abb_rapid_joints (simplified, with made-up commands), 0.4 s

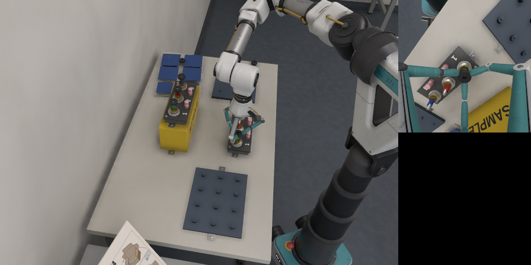R joints 47 85 -73 128 -110 72 -118, 282 -321 57, 0 0 -100, 96 -26 0, 24, tips 0 -19 167, 16 9 167, -15 9 167. Torso joints 479. Base. Camera 743 461 1063, -25 -63 -74, -94 35 2
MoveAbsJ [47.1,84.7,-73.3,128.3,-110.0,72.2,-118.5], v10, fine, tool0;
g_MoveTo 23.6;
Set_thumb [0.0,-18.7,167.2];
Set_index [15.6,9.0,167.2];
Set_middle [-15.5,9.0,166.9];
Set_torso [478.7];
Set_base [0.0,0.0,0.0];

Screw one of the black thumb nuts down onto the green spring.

MoveAbsJ [44.7,84.6,-70.7,128.4,-110.1,72.5,-57.3], v30, fine, tool0;
g_MoveTo 8.3;
Set_thumb [0.0,-8.8,162.2];
Set_index [4.6,3.0,161.2];
Set_middle [-4.4,2.0,160.9];
